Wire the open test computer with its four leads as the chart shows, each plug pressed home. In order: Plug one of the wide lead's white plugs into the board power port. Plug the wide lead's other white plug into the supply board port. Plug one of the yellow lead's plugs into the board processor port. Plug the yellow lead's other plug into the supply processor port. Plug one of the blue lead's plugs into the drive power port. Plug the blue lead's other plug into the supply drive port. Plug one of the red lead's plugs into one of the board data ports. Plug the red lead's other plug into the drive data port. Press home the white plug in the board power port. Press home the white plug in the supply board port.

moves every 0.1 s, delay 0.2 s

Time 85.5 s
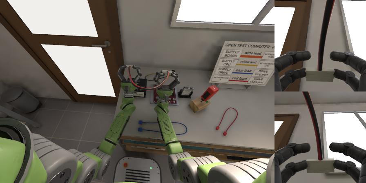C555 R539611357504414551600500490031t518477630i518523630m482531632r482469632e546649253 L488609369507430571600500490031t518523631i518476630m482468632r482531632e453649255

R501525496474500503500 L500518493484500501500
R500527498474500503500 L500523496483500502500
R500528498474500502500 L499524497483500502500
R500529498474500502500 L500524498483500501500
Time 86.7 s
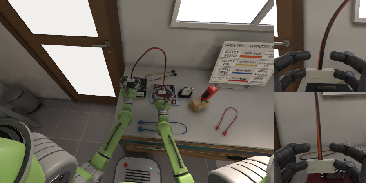C555 R540654359510495599599500490031t518477630i518523630m482531632r482469632e552648222 L488636372510480597599500490031t518523631i518476630m482468632r482531632e447648242

R500515503 L500505505
R500507500 L500501502
hold
hold
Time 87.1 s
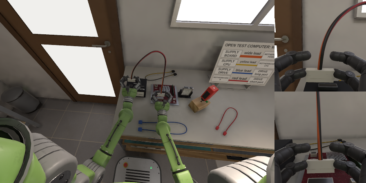C555 R540663361510500600600500490031t518477630i518523630m482531632r482469632e551649225 L489639376510482598600500490031t518523631i518476630m482468632r482531632e449648245

hold
hold
hold
hold
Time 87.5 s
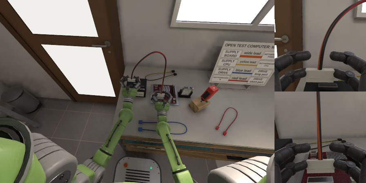C555 R541663361510500600600500490031t518477630i518523630m482531632r482469632e551649225 L489639376510482598600500490031t518523631i518476630m482468632r482531632e449648245

hold
L500499499
hold
hold
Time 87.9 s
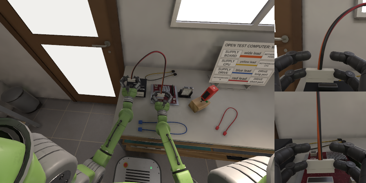C555 R541663361510500600600500490031t518477630i518523630m482531632r482469632e551649225 L489639376510482598600500490031t518523631i518476630m482468632r482531632e449648245

hold
hold
hold
hold
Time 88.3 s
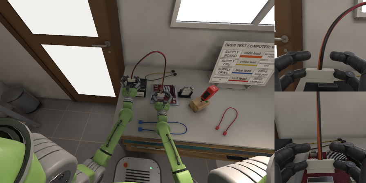C555 R541663361510500600600500490031t518477630i518523630m482531632r482469632e551649225 L489639376510482598600500490031t518523631i518476630m482468632r482531632e449649245

hold
hold
hold
hold
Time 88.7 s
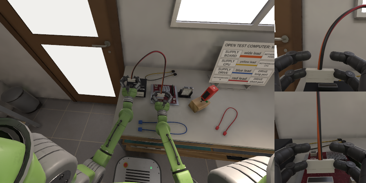C555 R541663361510500600600500490031t518477630i518523630m482531632r482469632e551649225 L489639376510482598600500490031t518523631i518476630m482468632r482531632e449649245

hold
hold
hold
hold
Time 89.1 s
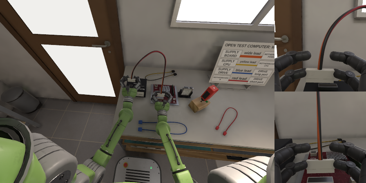C555 R541663361510500600600500490031t518477630i518523630m482531632r482469632e551649225 L489639376510483598600500490031t518523631i518476630m482468632r482531632e449649245

hold
hold
hold
hold
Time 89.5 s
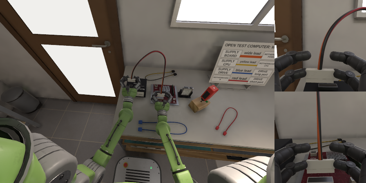C555 R541663361510500600600500490031t518477630i518523630m482531632r482469632e551649225 L489639376510482598600500490031t518523631i518476630m482468632r482531632e449648245

hold
hold
hold
hold
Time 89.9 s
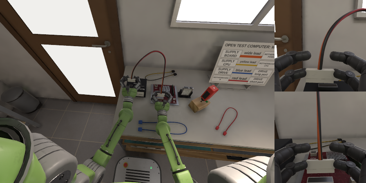C555 R541663361510500600600500490031t518477630i518523630m482531632r482469632e551649225 L489639376510483598600500490031t518523631i518476630m482468632r482531632e449649245

hold
hold
hold
hold
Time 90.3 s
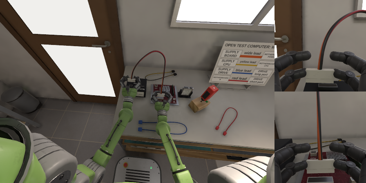C555 R541663361510500600600500490031t518477630i518523630m482531632r482469632e551649225 L489639376510482598600500490031t518523631i518476630m482468632r482531632e449648245

hold
hold
hold
hold
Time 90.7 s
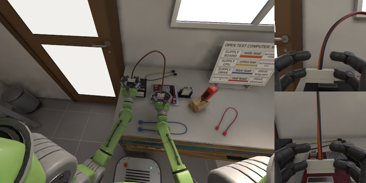C555 R541663361510500600600500490031t518477630i518523630m482531632r482469632e551649225 L489639376510482598600500490031t518523631i518476630m482468632r482531632e449648245

hold
hold
hold
hold
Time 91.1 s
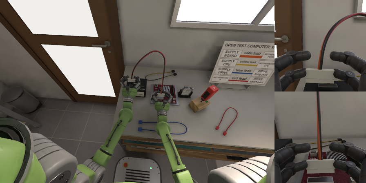C555 R541663361510500600600500490031t518477630i518523630m482531632r482469632e551649225 L489639376510482598600500490031t518523631i518476630m482468632r482531632e449648245

hold
hold
hold
hold
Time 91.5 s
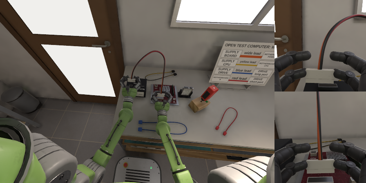C555 R541663361510500600600500490031t518477630i518523630m482531632r482469632e551649225 L489639376510483598600500490031t518523631i518476630m482468632r482531632e449648245

hold
hold
hold
hold
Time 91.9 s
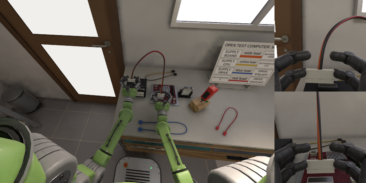C555 R541663361510500600600500490031t518477630i518523630m482531632r482469632e551649225 L489639376510483598600500490031t518523631i518476630m482468632r482531632e449648245

hold
hold
hold
hold
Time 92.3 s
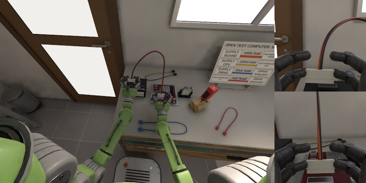C555 R541663361510500600600500490031t518477630i518523630m482531632r482469632e551649225 L489639376510483598600500490031t518523631i518476630m482468632r482531632e449648245

hold
hold
hold
hold
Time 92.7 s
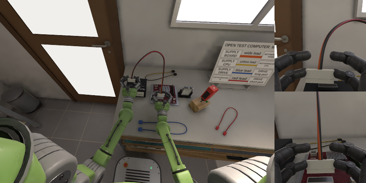C555 R541663361510500600600500490031t518477630i518523630m482531632r482469632e551649225 L489639376510483598600500490031t518523631i518476630m482468632r482531632e449648245

hold
hold
hold
hold
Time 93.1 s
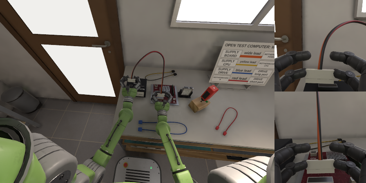C555 R541663361510500600600500490031t518477630i518523630m482531632r482469632e551649225 L489639376510483598600500490031t518523631i518476630m482468632r482531632e449648245

hold
hold
hold
hold
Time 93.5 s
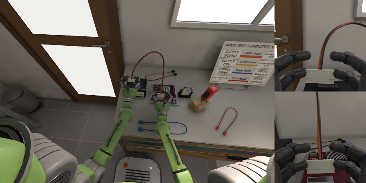C555 R541663361510500600600500490031t518477630i518523630m482531632r482469632e551649225 L489639376510483598600500490031t518523631i518476630m482468632r482531632e449648245

hold
hold
hold
hold
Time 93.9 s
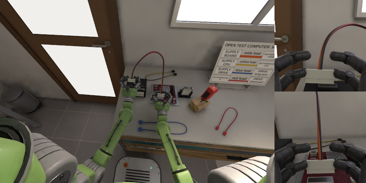C555 R541663361510500600600500490031t518477630i518523630m482531632r482469632e551649225 L489639376510483598600500490031t518523631i518476630m482468632r482531632e449648245

hold
hold
hold
hold
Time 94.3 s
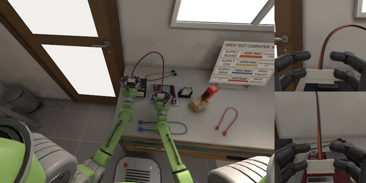C555 R541663361510500600600500490031t518477630i518523630m482531632r482469632e551649225 L489639376510483598600500490031t518523631i518476630m482468632r482531632e449648245

hold
hold
hold
hold
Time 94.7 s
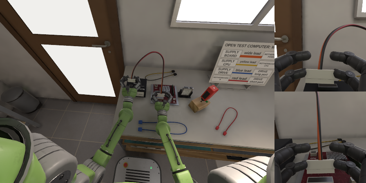C555 R541663361510500600600500490031t518477630i518523630m482531632r482469632e551649225 L489639376510483598600500490031t518523631i518476630m482468632r482531632e449648245

hold
hold
hold
hold
